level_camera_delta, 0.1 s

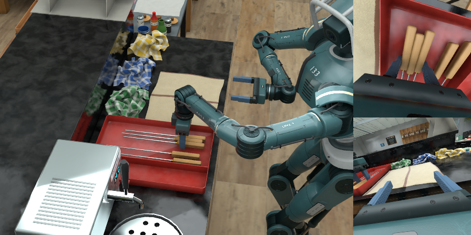R 246 1307 1622, -99 -1 15, 15 0 99, 110. L 40 1342 1364, -1 100 0, -16 0 -99, 52. Base. Camera 1359, 1 67 74, 100 -1 0

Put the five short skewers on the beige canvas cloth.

R500500500 L501489501500500500460 B500500500
